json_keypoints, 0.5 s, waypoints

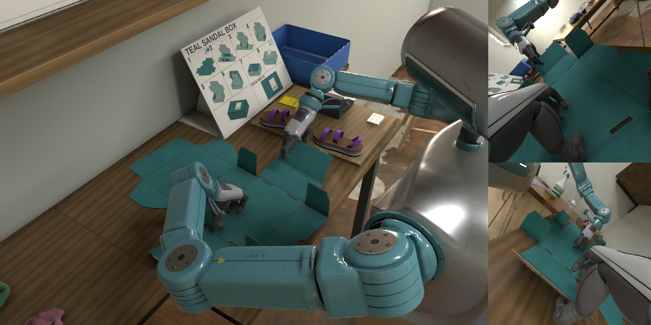R 512 -189 55, 0 14 -99, 0 99 14, 36, tips 15 11 111, 15 81 112, 6 44 75. L 508 77 4, 1 0 -100, -4 100 0, 35, tips 15 -12 111, 15 -81 112, 7 -44 74. Base. Camera -76 663 853, 53 -58 -62, -74 -67 -1
{"right": {"points": [512.3, -206.1, 173.9, 512.3, -217.1, 51.2, 512.2, -161.8, 58.9], "thumb": [15.0, 11.5, 111.3], "index": [15.2, 81.1, 111.7], "middle": [6.3, 43.5, 74.5]}, "left": {"points": [506.9, 76.8, 123.9, 506.4, 104.0, 3.9, 508.7, 49.0, 4.0], "thumb": [15.3, -12.2, 110.6], "index": [15.2, -81.0, 111.6], "middle": [6.6, -43.6, 74.4]}, "base": [0.0, 0.0, 0.000]}

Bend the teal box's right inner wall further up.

{"right": {"points": [516.1, -135.4, 243.9, 515.9, -145.7, 121.3, 515.8, -92.0, 128.8], "thumb": [15.1, 13.5, 110.3], "index": [15.5, 81.3, 111.7], "middle": [6.3, 43.6, 74.2]}, "left": {"points": [506.0, 78.1, 120.0, 505.0, 105.4, 0.0, 507.2, 50.5, 0.1], "thumb": [14.4, -12.7, 111.0], "index": [15.0, -81.3, 111.9], "middle": [6.6, -43.1, 74.1]}, "base": [0.0, 0.1, 0.000]}
